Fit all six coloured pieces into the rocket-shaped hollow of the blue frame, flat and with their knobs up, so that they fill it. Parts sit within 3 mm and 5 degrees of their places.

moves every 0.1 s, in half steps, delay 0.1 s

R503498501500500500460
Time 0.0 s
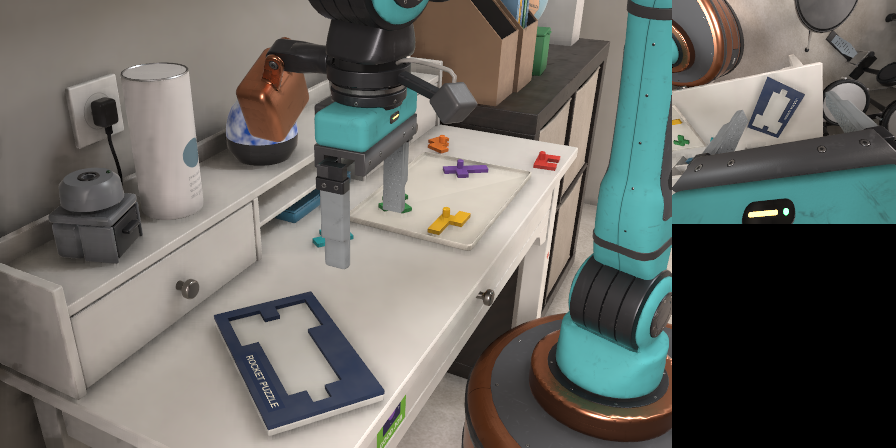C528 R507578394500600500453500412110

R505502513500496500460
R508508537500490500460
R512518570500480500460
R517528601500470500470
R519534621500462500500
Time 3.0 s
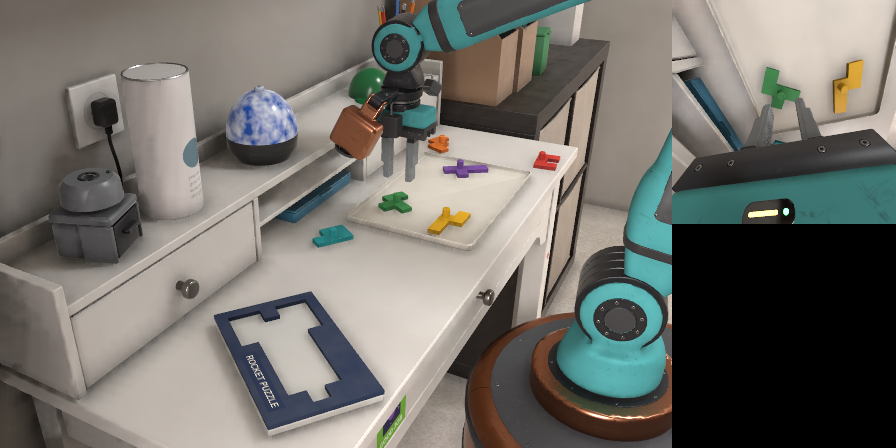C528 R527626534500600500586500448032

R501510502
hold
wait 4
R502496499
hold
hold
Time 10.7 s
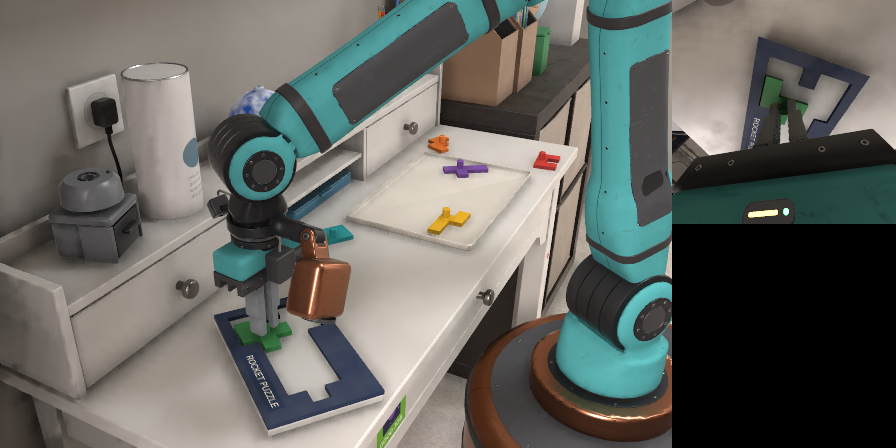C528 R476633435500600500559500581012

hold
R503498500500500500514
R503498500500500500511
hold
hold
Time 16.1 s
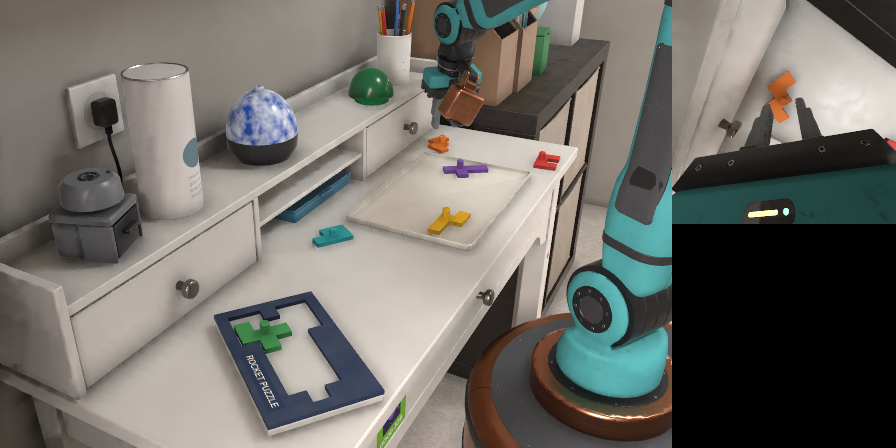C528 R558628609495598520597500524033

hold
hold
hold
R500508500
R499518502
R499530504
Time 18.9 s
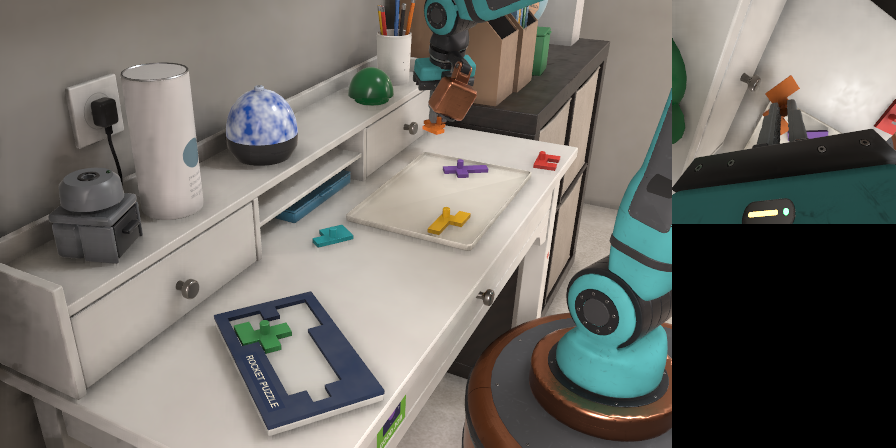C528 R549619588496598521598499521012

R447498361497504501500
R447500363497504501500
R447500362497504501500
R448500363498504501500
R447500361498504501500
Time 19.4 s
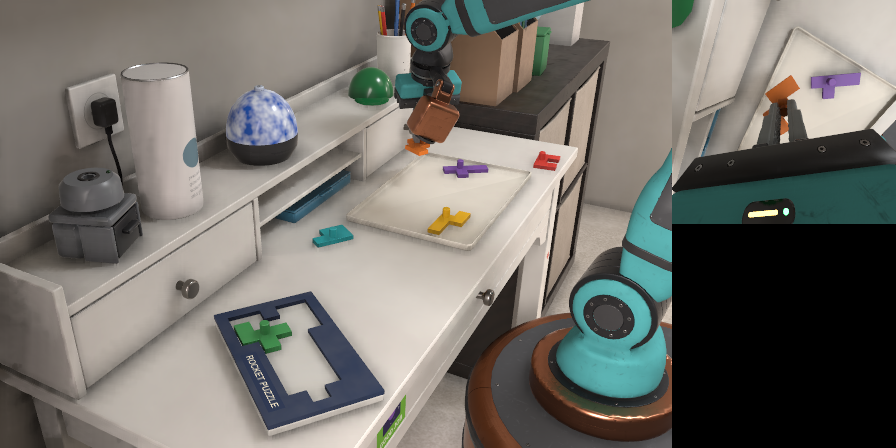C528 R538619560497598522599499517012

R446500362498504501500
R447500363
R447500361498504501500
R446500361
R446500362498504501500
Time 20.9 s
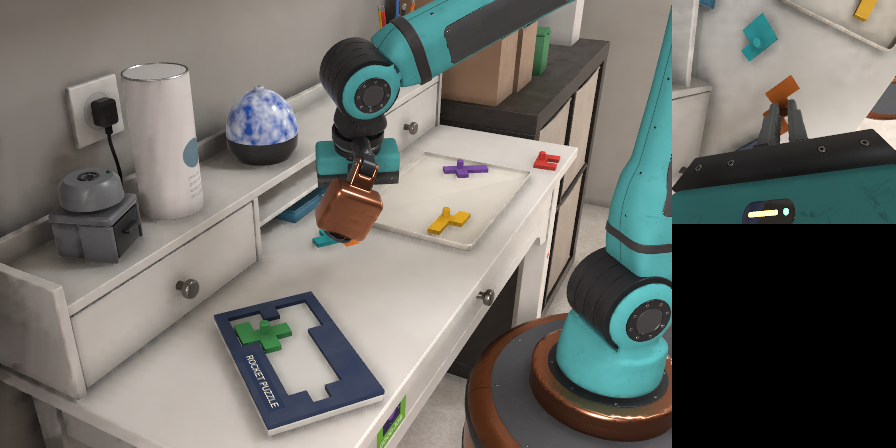C528 R504619474498598522600500508012

R446500362498506500500
R448500363
R447500361498506500500
R447502362
R448506366498504500500
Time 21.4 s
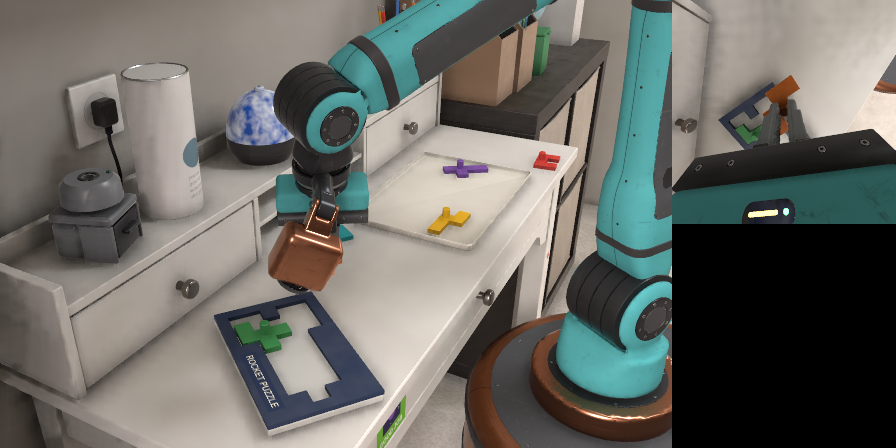C528 R493619446499598522600500504012

R455516382498504500500
R461526404
R476532438
R488532468
R497524490
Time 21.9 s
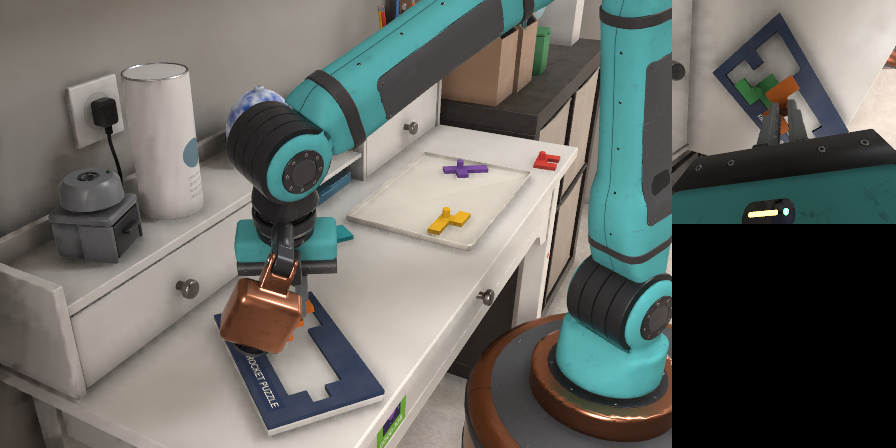C528 R485624427500598521600499502012

R502516498
R502508500500500502500
hold
hold
hold
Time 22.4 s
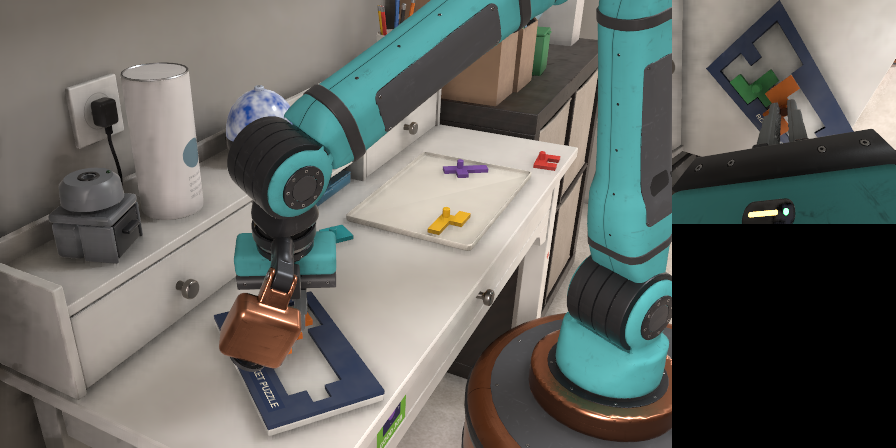C528 R485627427499598521600500502012

hold
hold
R504498502
hold
hold
R502496502
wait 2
R502504500
R502510500
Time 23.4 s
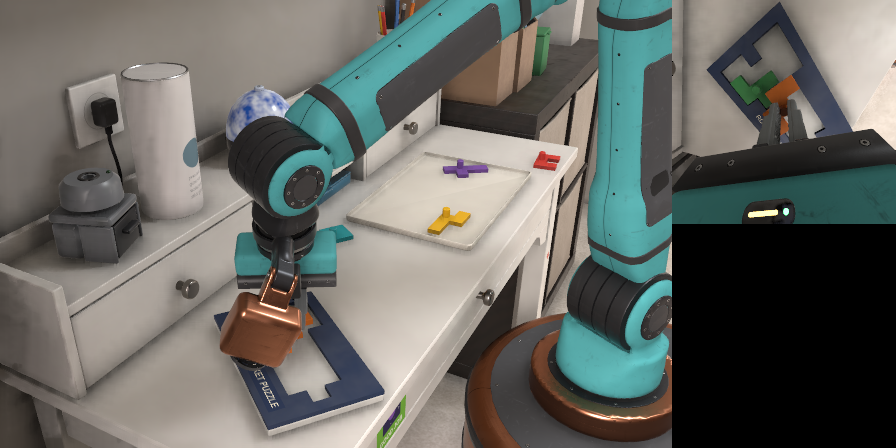C528 R485627427499598521600500502012

R502516500
R502518500
R502518500
R502516500
R502512500
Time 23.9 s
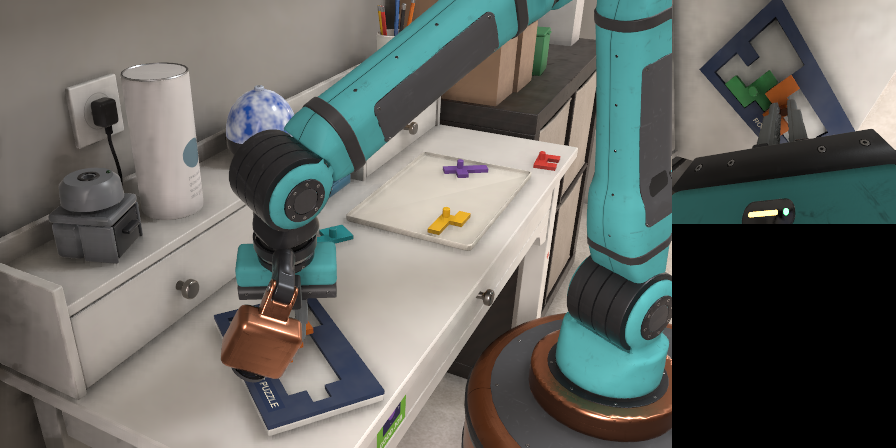C528 R485631427500598521600500502012

R502510500
R502508500
R502508500
R502504500
hold
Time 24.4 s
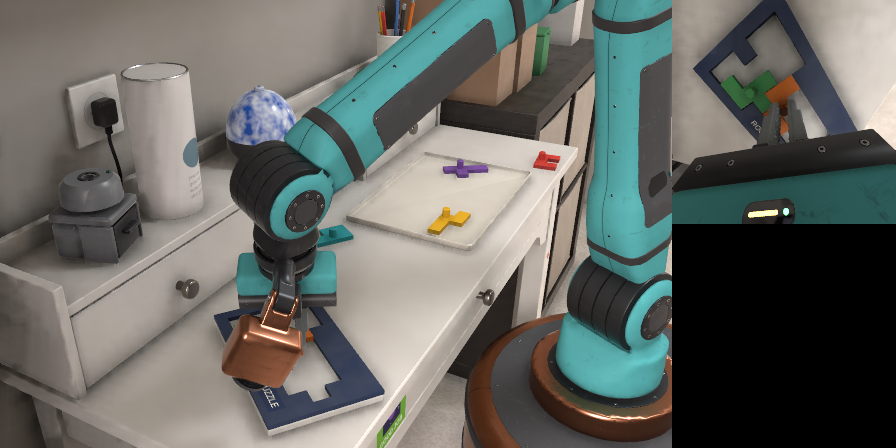C528 R485633427499598521600500502012

hold
R502498500500500500514
R502498500500500500511
hold
R502498502
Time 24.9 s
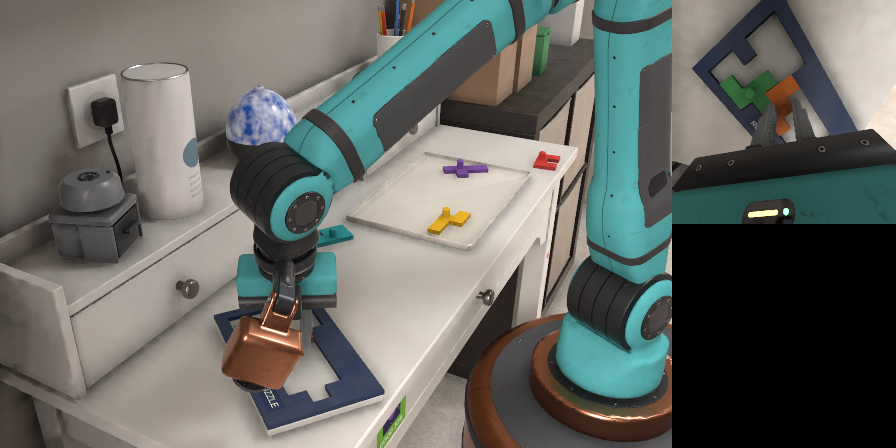C528 R485634427499598521600500502023

R502494502
R504474502
R507452509
R522436537498500500500
R538434569496500500510
R554450599
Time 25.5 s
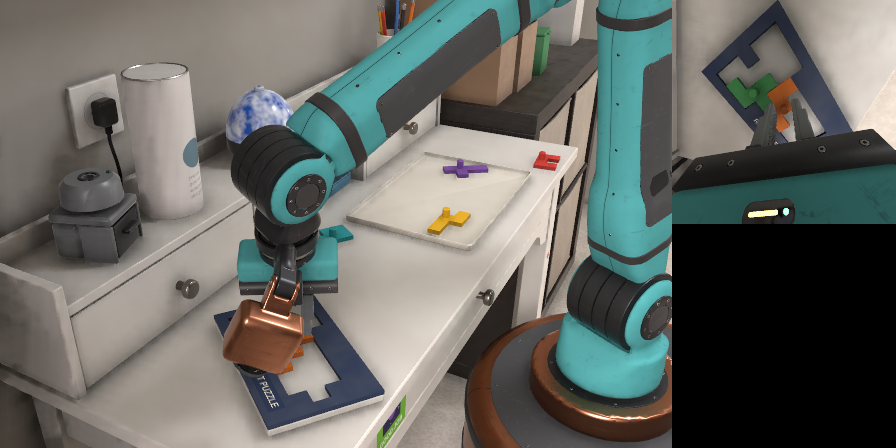C528 R487627430500598520600500502024

R563470616496502500500
R566488624496502500500
R566496628496502500500
R569496628496502500500
R568498627496502500500
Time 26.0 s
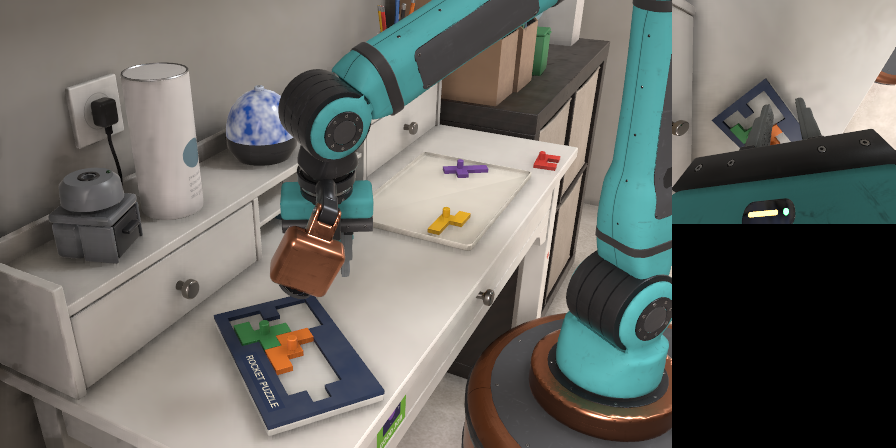C528 R501622458500599516600500501033

R569498627496502502500
R567498628496500502500
R568498628496500500500
R569498627496500500500
R569498627496502500500
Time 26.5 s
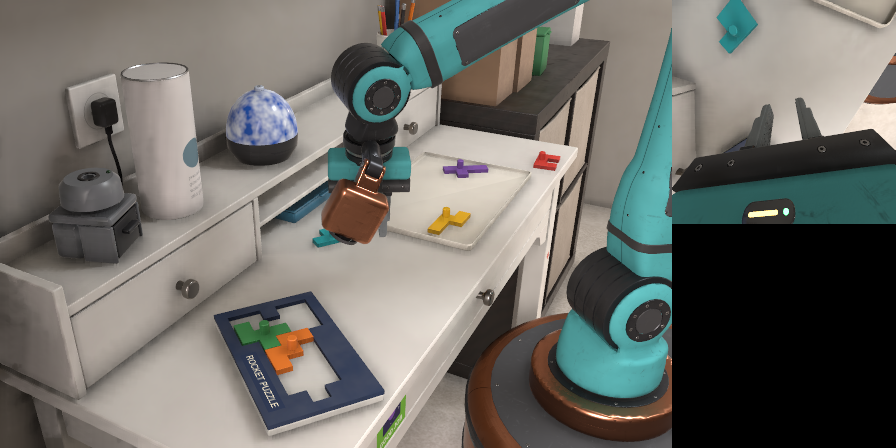C528 R514622482500599513600500501033

R568498627496502500500
R569498626496502500500
R568500628
R568498627498502500500
R567498627498502500500
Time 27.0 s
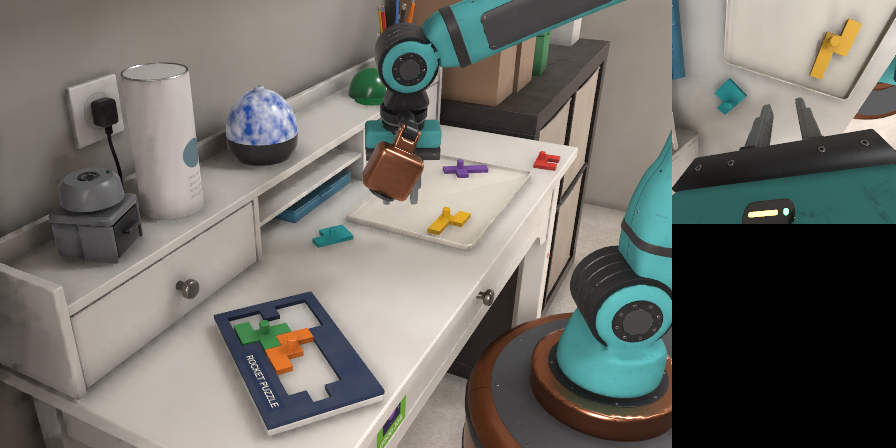C528 R528622508500600508600500500033

R566498624496502500500
R565498624
R565498623498500500500
R564498623498500500500
R564498623498502498500
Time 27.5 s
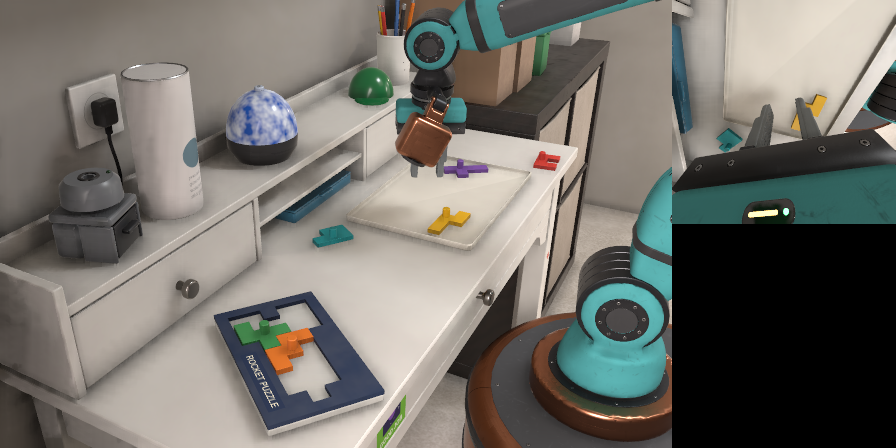C528 R541622534499600504600501499033

R565498623498502498500
R565500622498502498500
R566502626498502498500
R561506618498502498500
R553512603498502498500
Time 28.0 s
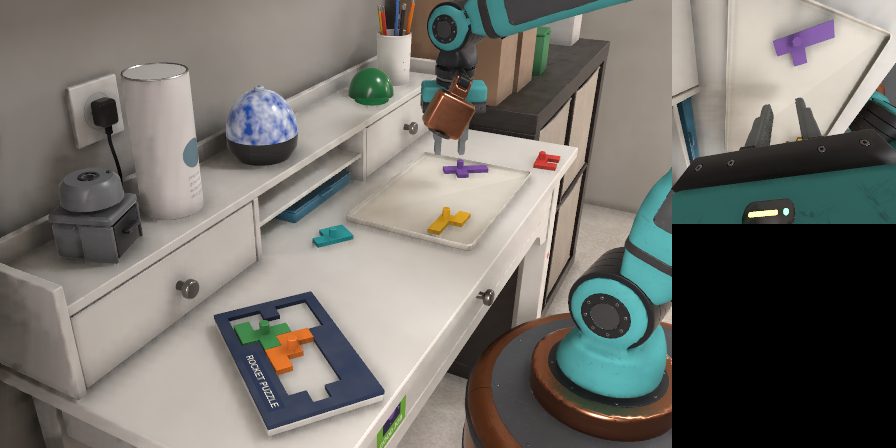C528 R556622562500600501600500498033

R539518573
R525522545
R513520522
R504516510
R500508504500500500500
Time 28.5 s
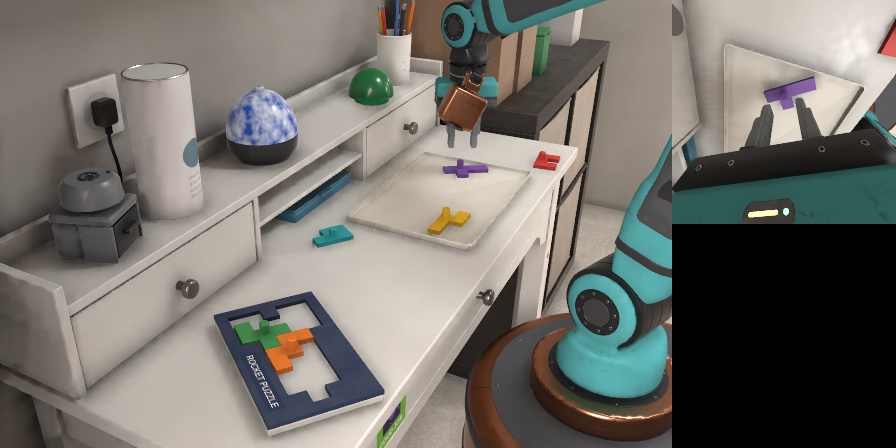C528 R561626572500600500600500497033

R500504500
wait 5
R502498498
hold
hold
R500498498
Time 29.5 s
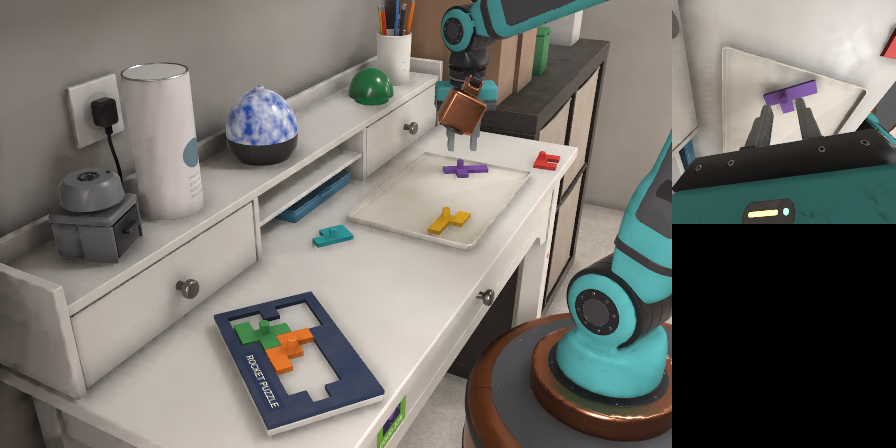C528 R561627572500600500600500497033

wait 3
R502508498
R502520498
R500530498502500502500
R500534498
R500530500
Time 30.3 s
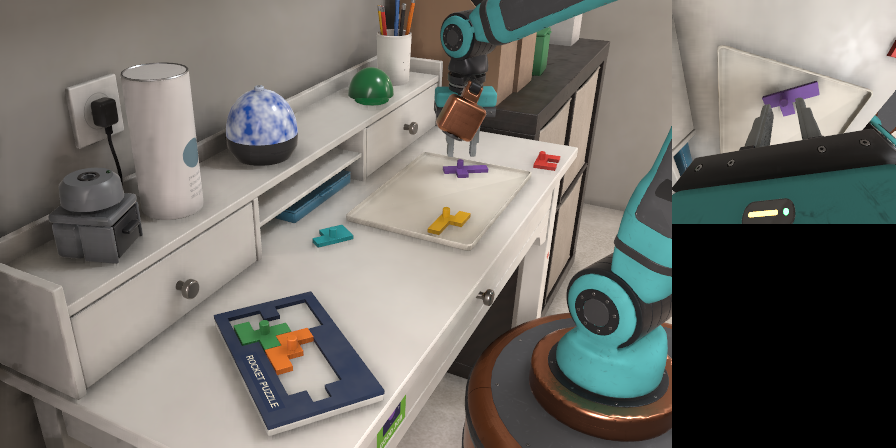C528 R561632572500600500600500497033

R502524500
R502516500
R502508498
hold
hold
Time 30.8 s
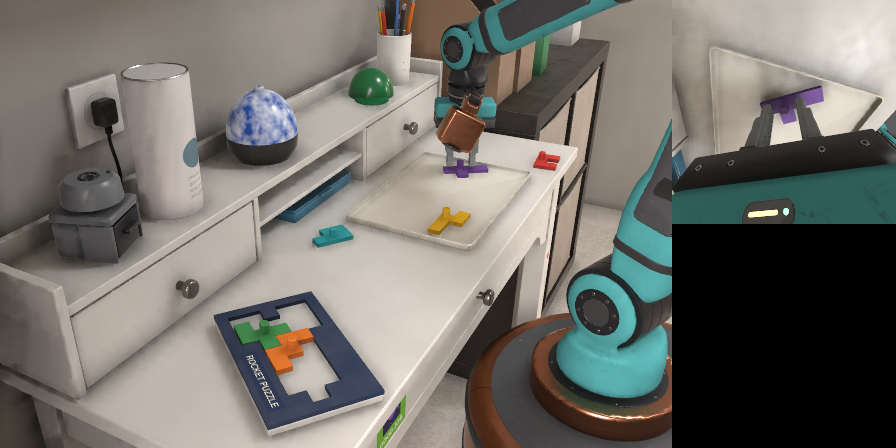C528 R561635572499600500600501497033

R500498500500500500468
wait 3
R502498498
hold
hold
R502476498
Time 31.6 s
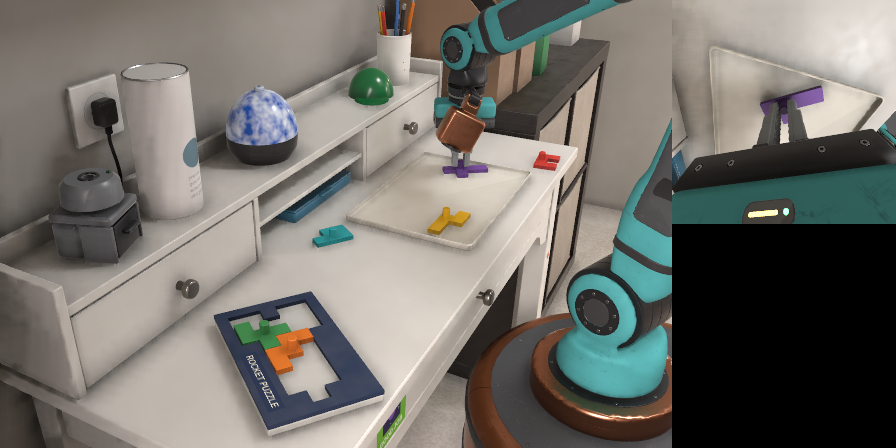C528 R561635572499600500600501497012

R500454496
R491426476500504500500
R479416452500510498500
R464428421500518498500
R453450396500524500500
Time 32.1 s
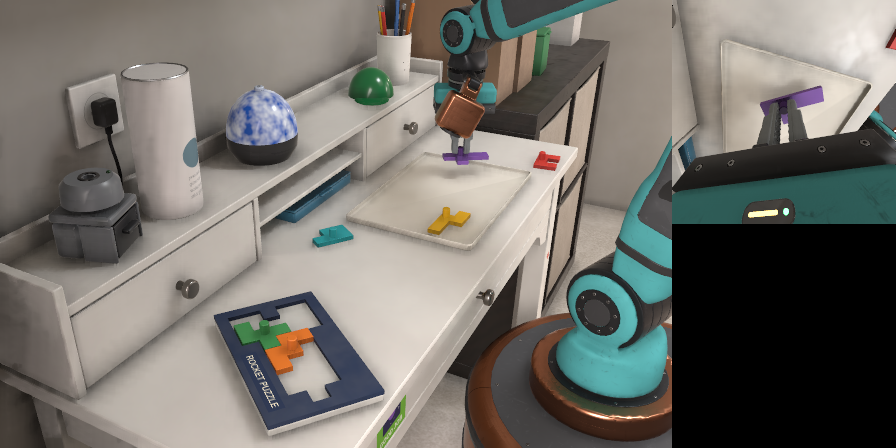C528 R558622566500600501600500492012

R447474381498528502500
R446488373498528502500
R444496373498528502500
R444500370498530500500
R443500372498530500500
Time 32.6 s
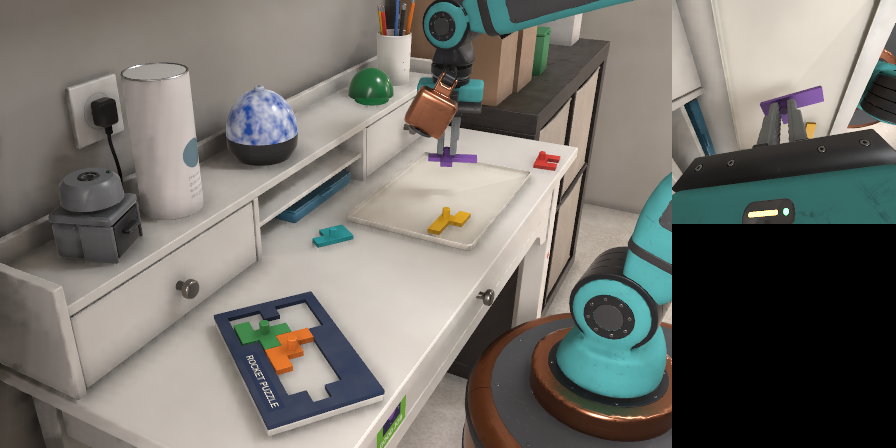C528 R547619543501600502597500474012

R443500371496530501500
R442500372497528503500
R445500371497528503500
R444500372498530501500
R445500371498530501500
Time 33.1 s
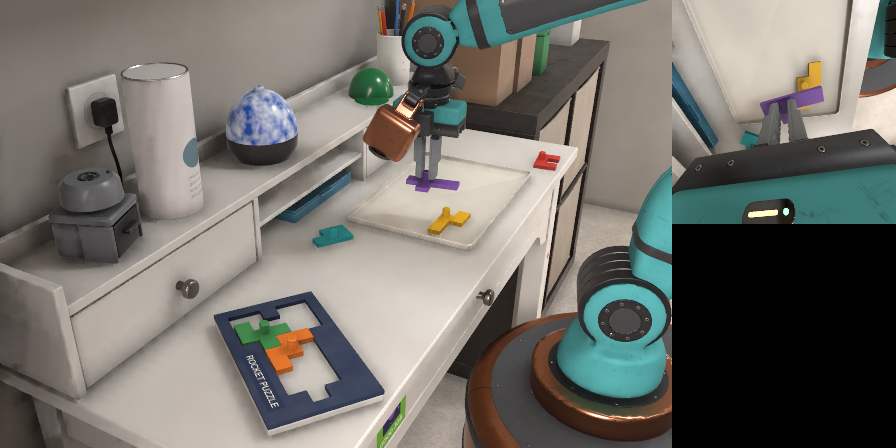C528 R535619517500600501589500454012

R442500370498530501500
R442498372497528502500
R443500370497530502500
R444500370498530501500
R443500369498530501500
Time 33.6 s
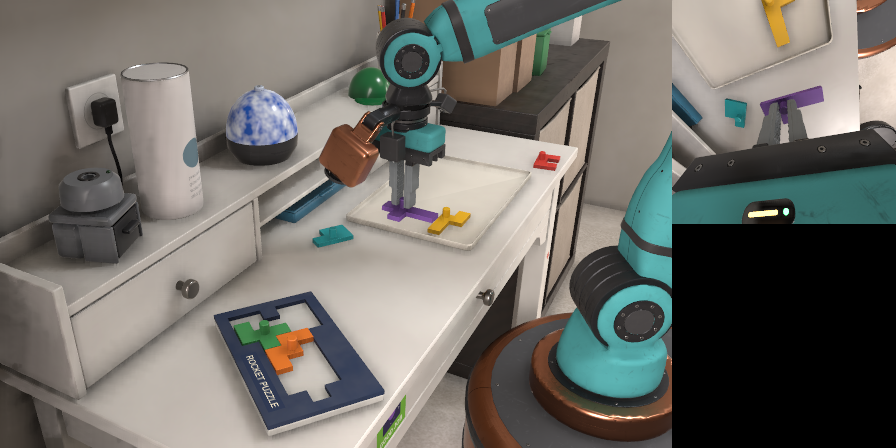C528 R523619490500600501577501436012

R444500371497528500500
R443500372497530500500
R443500372497530500500
R443500371499530501500
R443500371499530502500
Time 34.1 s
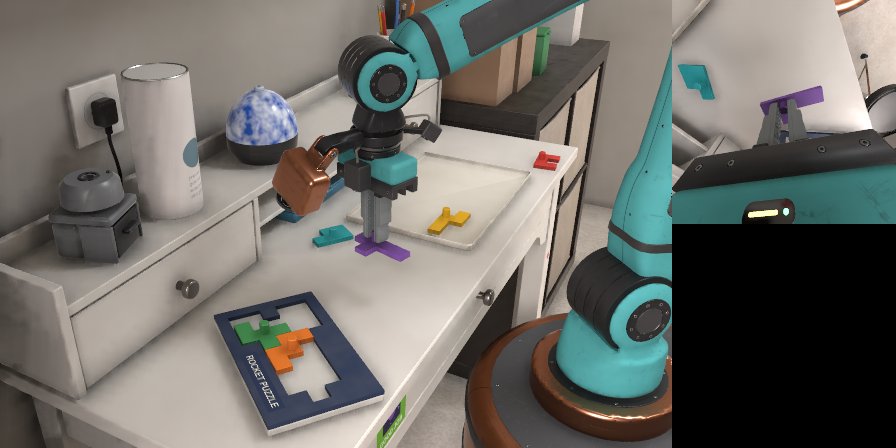C528 R511619463501600501561500421012

R444500371499530502500
R442500371497530501500
R442502373497528501500
R446508376498528499500
R453518393498524499500
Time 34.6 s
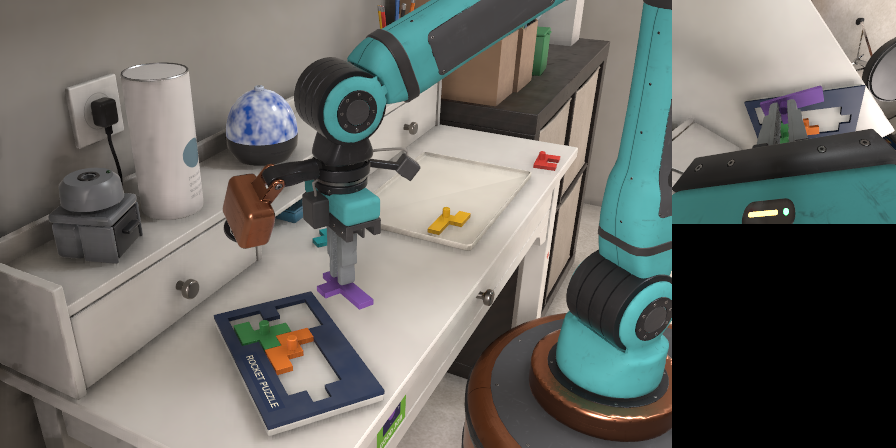C528 R499619437500600501543500410012

R465528418500520500500
R479530452
R491528477
R498520493
R500514500
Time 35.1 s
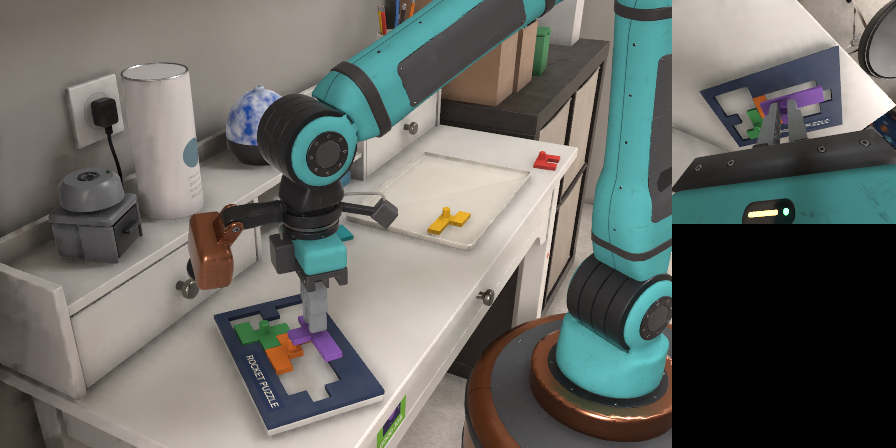C528 R493625423501600501533500406012

R502508501
hold
hold
hold
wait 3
R503496503
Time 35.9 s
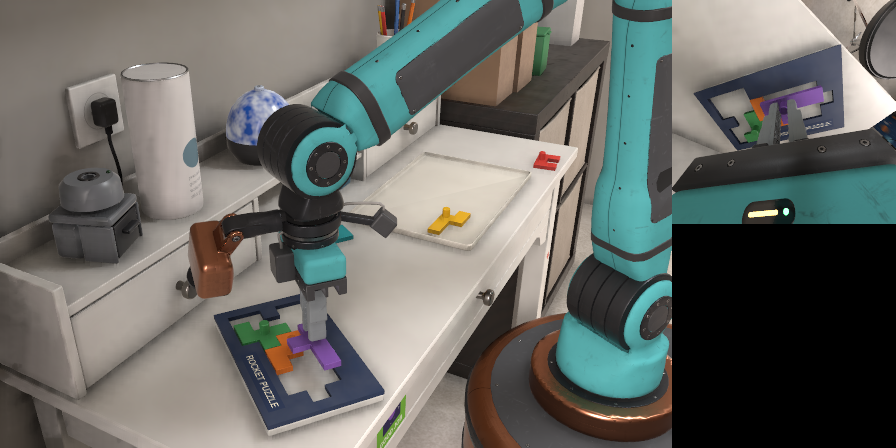C528 R493627423501600501533500406012

hold
hold
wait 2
R502504501
R501510503
R501516503
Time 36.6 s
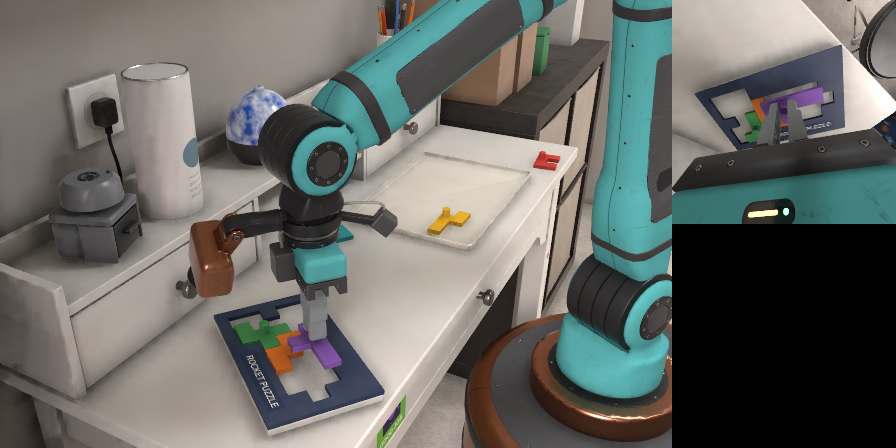C528 R493627424501600501533500406012

R501518503
R502518501
R502516501
R502512501
R502510501
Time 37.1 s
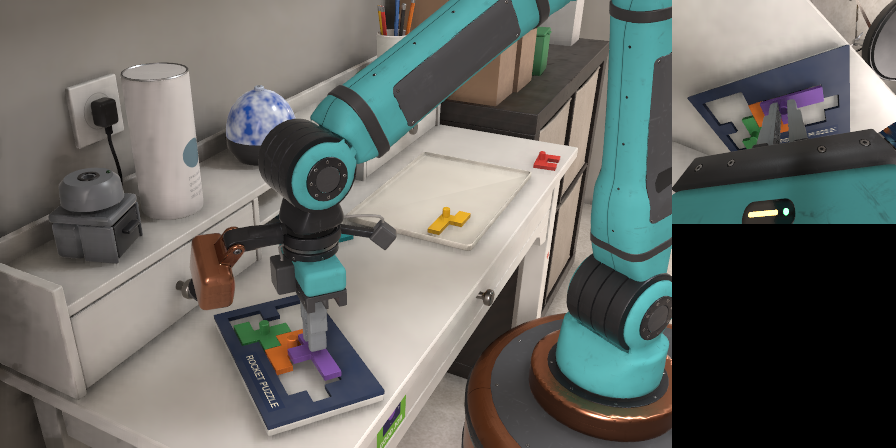C528 R493632424501600501533500406012

R502508501
R502510501
hold
hold
hold
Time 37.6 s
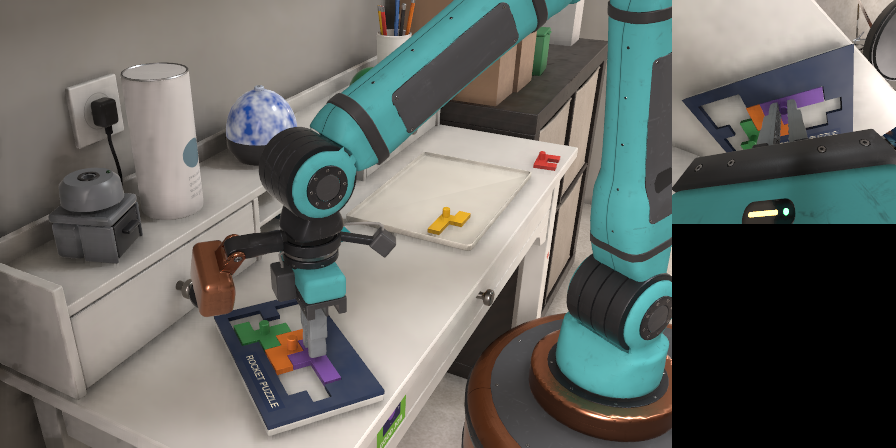C528 R493633424500600501533500406012

R502498501498502499514
R502498501498502499511
hold
R504498501500500500500
R504486501
R504464501
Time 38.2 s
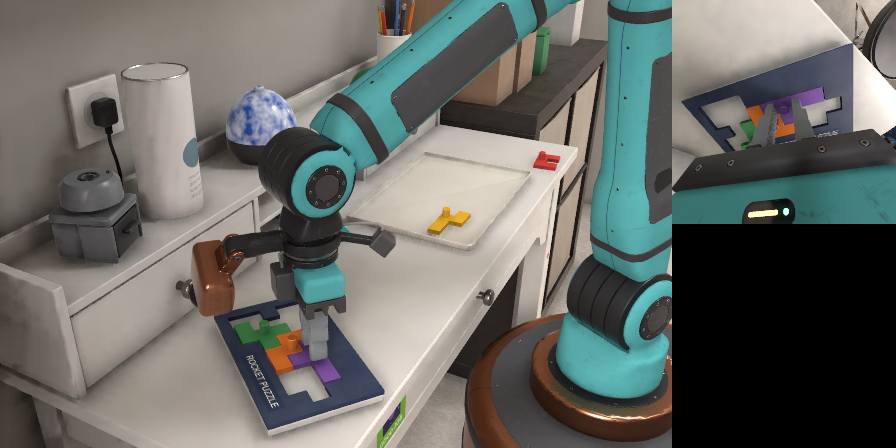C528 R493633424501600500532500405023

R515444518
R534434548
R555444578500498500510
R572460599
R580480610
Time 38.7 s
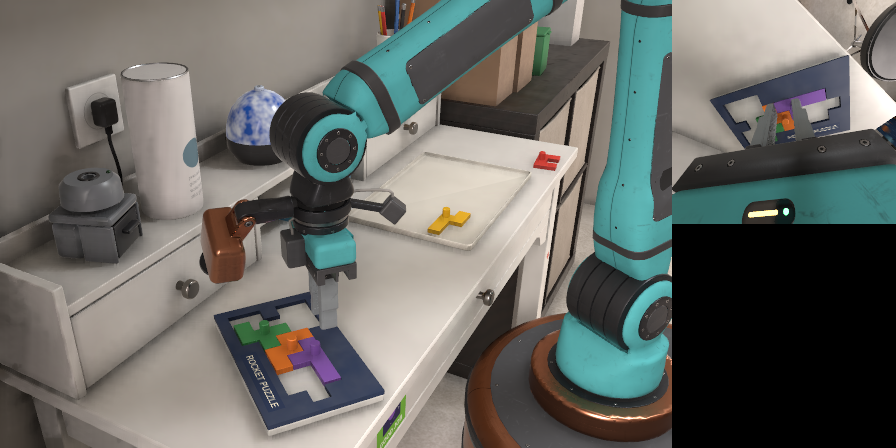C528 R498623432501600500533500406033

R583490614502498501500
R582496616
R582498616502498501500
R583498617500498500500
R584498615
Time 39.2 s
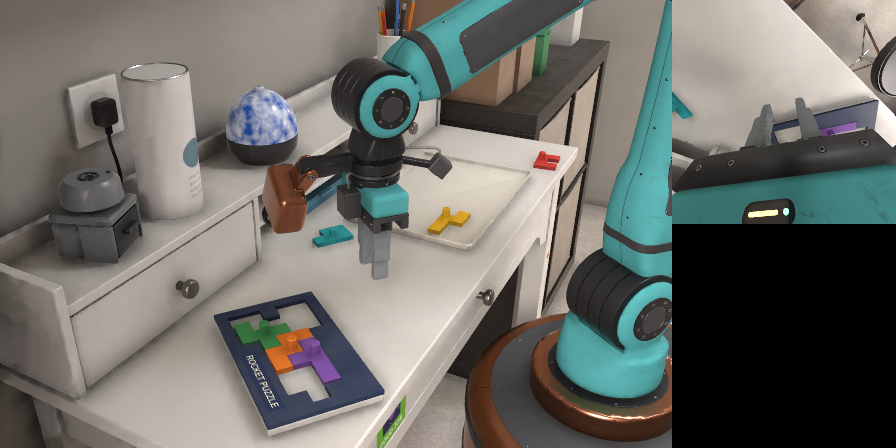C528 R515622456500600500534500406033

R583498616500498500500
R583498616502498501500
R583498616
R583498616502498501500
R583498616
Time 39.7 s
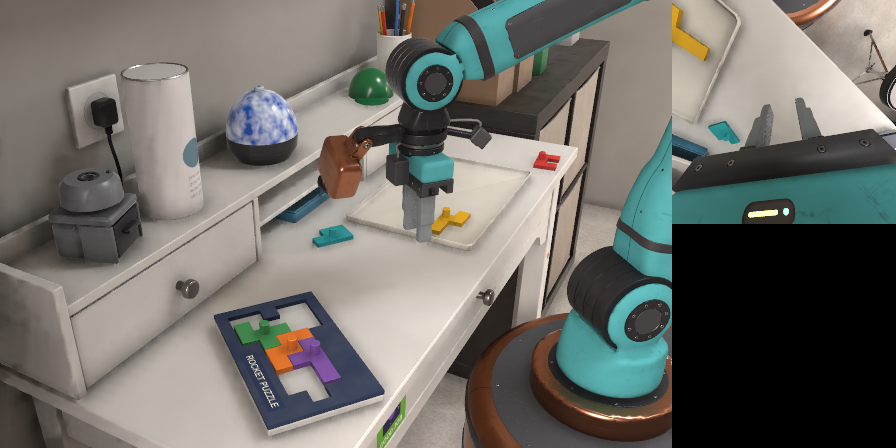C528 R534622483500600499535499406033

R582500616503498499500
R581498614
R578498611503498499500
R575498606
R571498600503498499500
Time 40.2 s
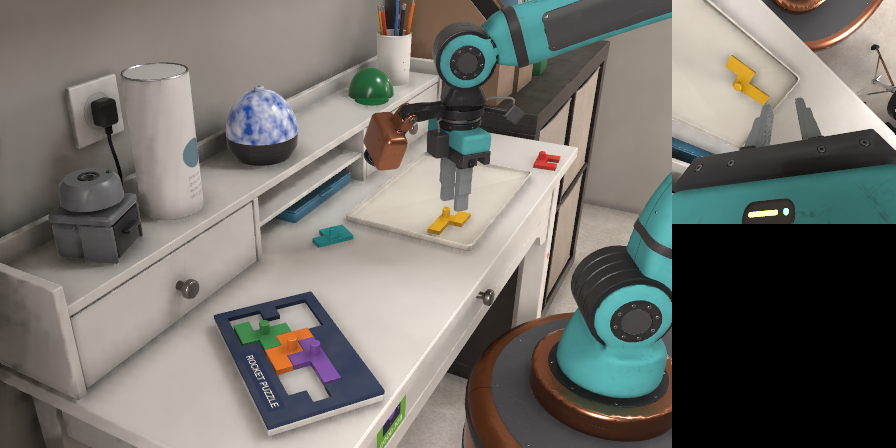C528 R549622504500600499536499407033

R568498595
R565500592504498500500
R562500589
R560498588503498499500
R560498588503498499500
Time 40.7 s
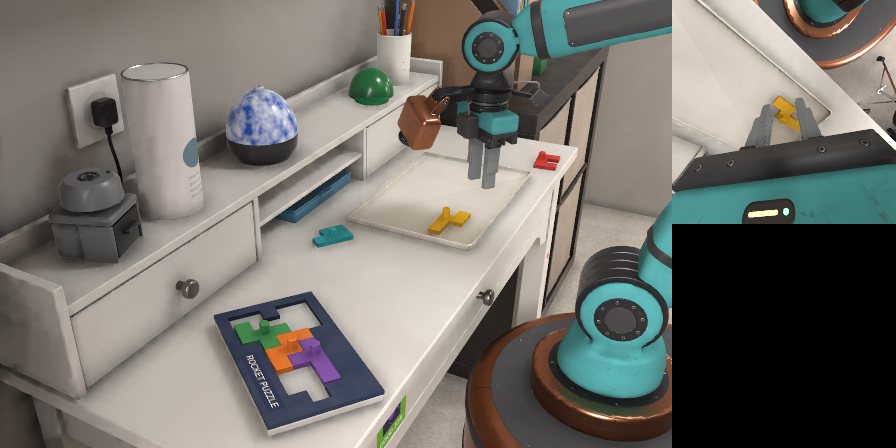C528 R563622524500600499537499407033

R559498588
R562498587503498499500
R563498590
R563498590
R563500593
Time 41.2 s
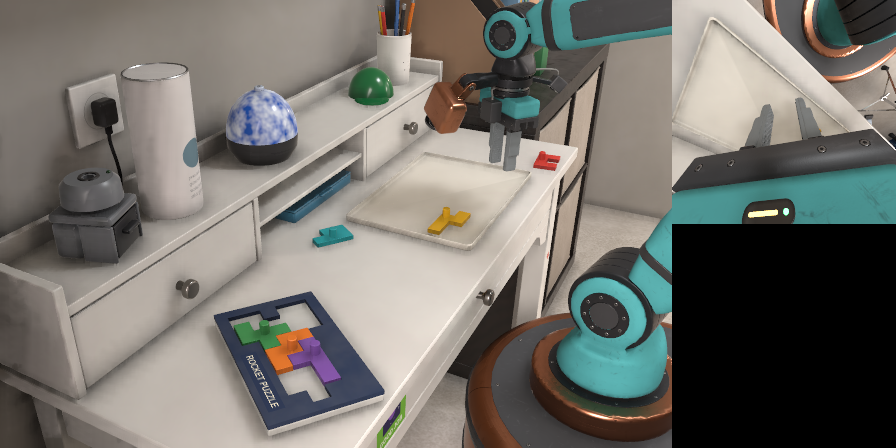C528 R577622544499600499539500408033

R566500596503498499500
R568498602
R573498606
R577500610502498496500
R580502614
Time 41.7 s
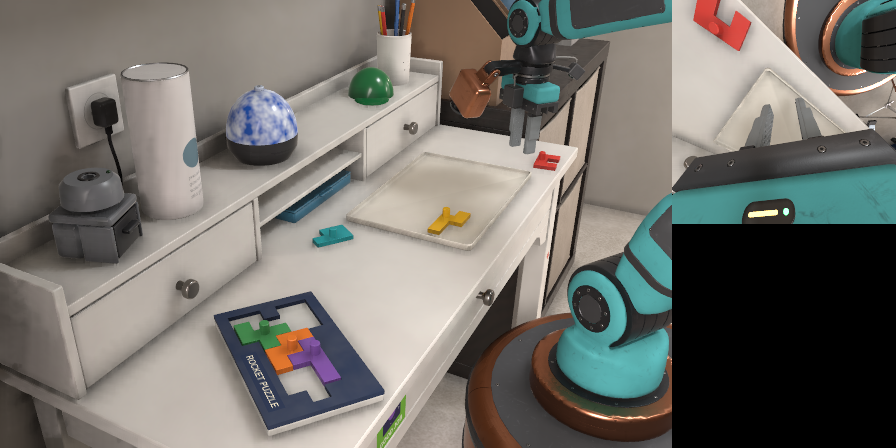C528 R589622562498600500539500408033

R578506613502498496500
R569516599
R554522578501498498500
R536526548
R519524526
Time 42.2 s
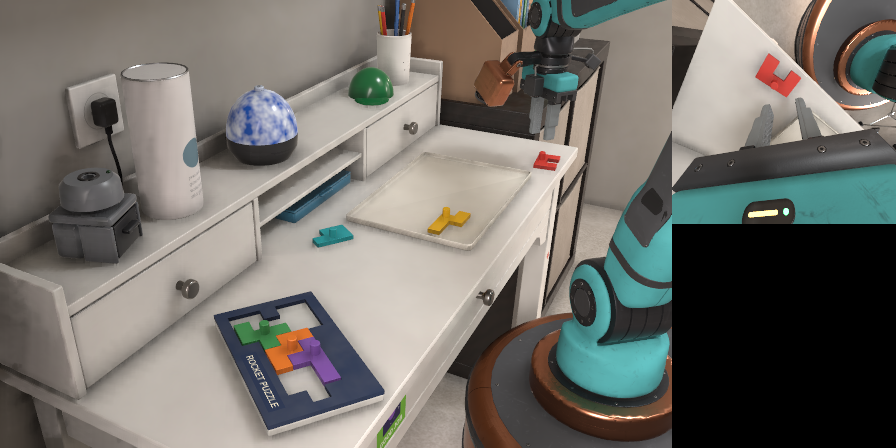C528 R604625583499600499541500409033

R509520510
R504514502
hold
hold
hold
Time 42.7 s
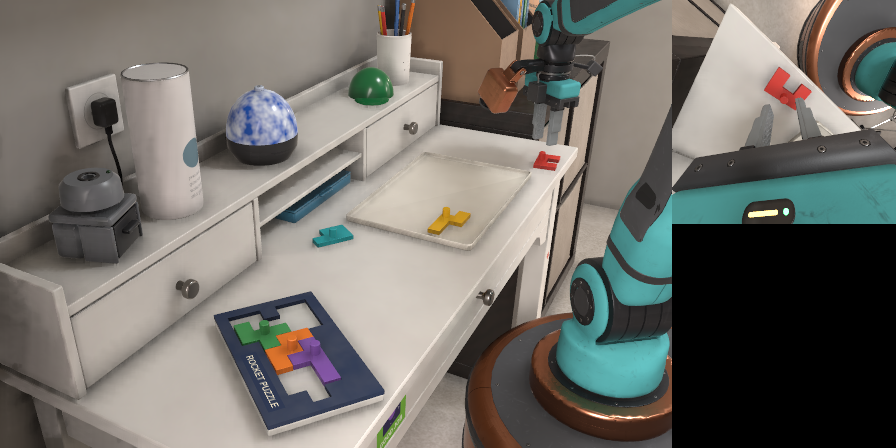C528 R605628584500600500541500409033

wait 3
R501498498
hold
hold
R501510498
R501520498
R501530498
R500532500502500501500
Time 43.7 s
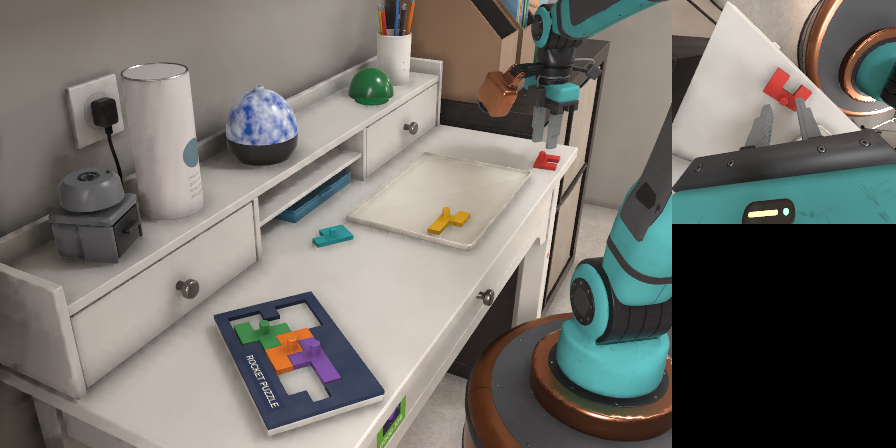C528 R605632584500600500541500409033

R500530500
R501524498
R501516498
R503508499
hold
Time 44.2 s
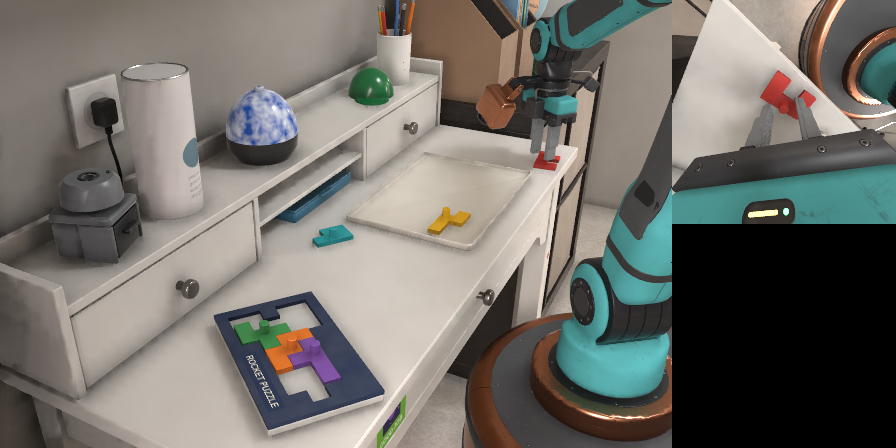C528 R605636584500600500541501409033

hold
hold
R501498498500500500468
hold
hold
hold
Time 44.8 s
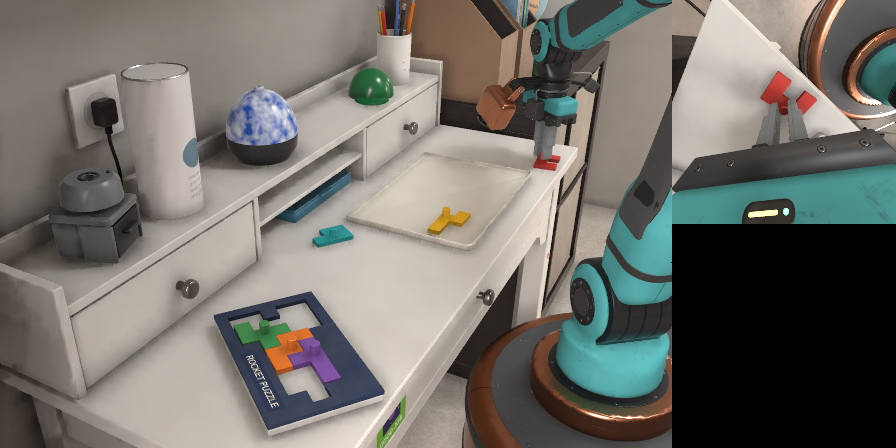C528 R605636584500600500541500409012

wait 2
R501476498
R499452497500502500500
R487422481500510500500
R468410459500520500500
R445424431500532500500
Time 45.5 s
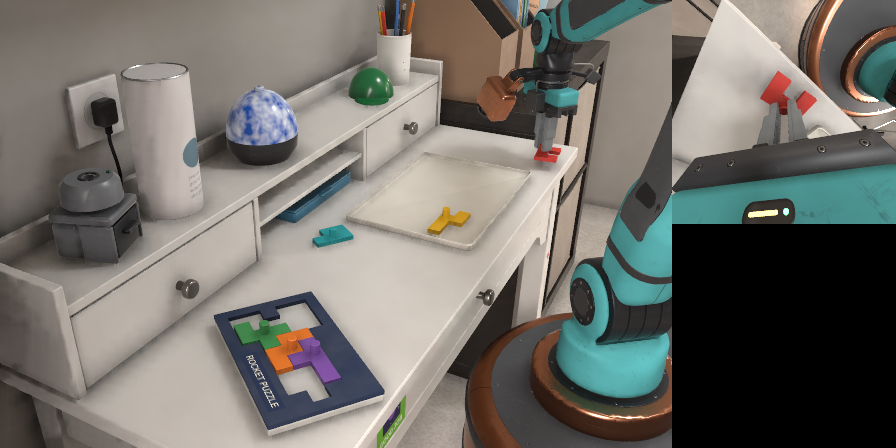C528 R603628583500600500538500408012

R427446411500540500500
R418474398497546501500
R414488396498548501500
R417496398498548502500
R420498401500546502500
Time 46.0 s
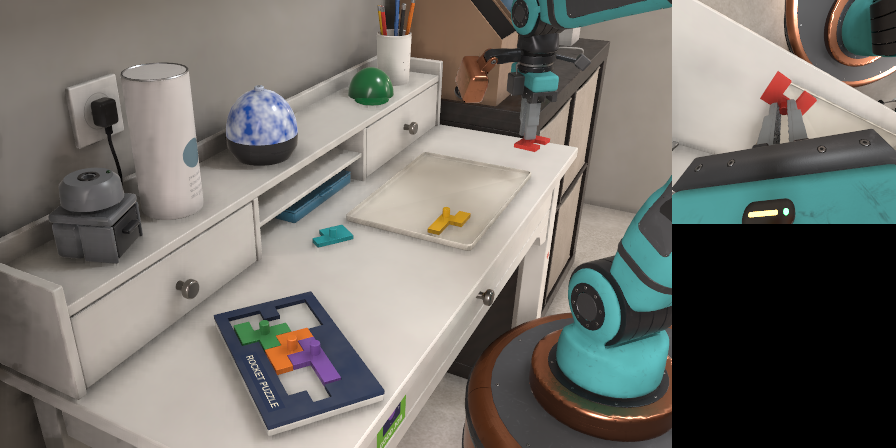C528 R588619564501600500509500400012

R425500406500544504500
R427500409500544504500
R427500411498542502500
R427500411498542502500
R426500411498542502500
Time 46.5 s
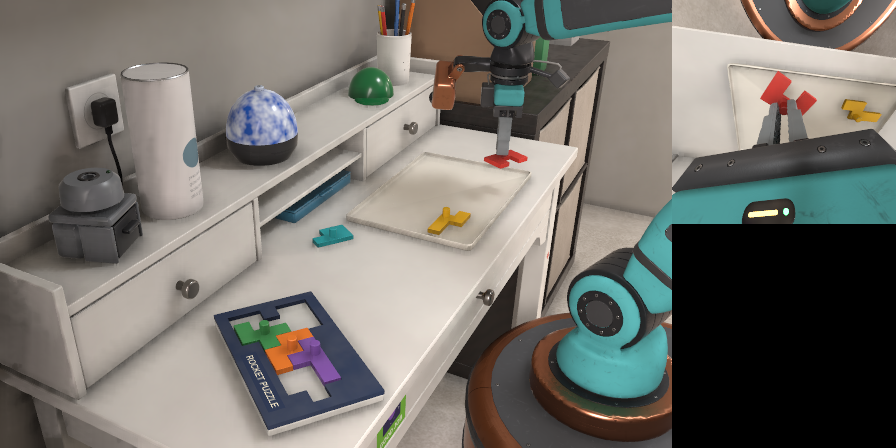C528 R572619545501600501477501403012

R427500412499542502500
R427500411499542503500
R427500411496542502500
R424500408496544502500
R420500407497544502500
